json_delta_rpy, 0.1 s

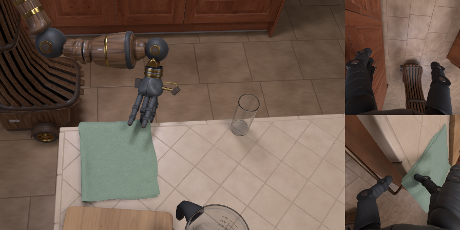R 510 -656 883, -16 -67 -73, -39 -63 67, 48, tips 0 -32 145, 23 101 131, 0 34 147, -23 98 133. L 700 236 951, 0 0 -100, 0 -100 0, 126, tips 0 76 145, 23 -74 147, 0 -74 147, -23 -74 147. Camera 448 -1381 2036, 11 54 -84, 99 -10 6

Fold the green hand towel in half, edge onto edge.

{"right": {"position": {"x": -0.8, "y": -0.7, "z": 3.5}, "grip": 0.35, "middle": {"middle_x": 0.0, "middle_y": -1.2, "middle_z": 0.2}}, "left": {"position": {"x": -0.5, "y": 0.6, "z": -0.1}}}
